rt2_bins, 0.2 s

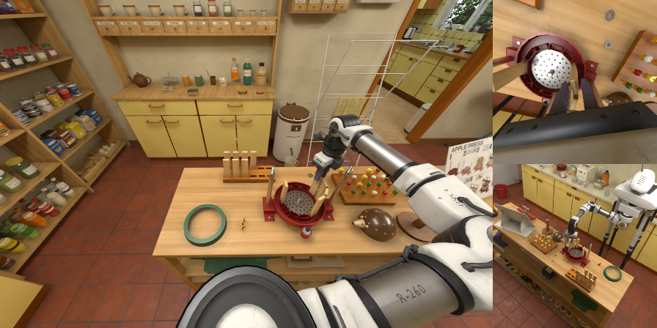R 688 -293 180, 0 0 -100, 51 -86 0, 24. Base. Head 0 44. Camera 252 0 666, 72 0 -69, 0 -100 0

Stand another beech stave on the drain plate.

0 129 130 145 128 128 132 200 128 128 128 128 128
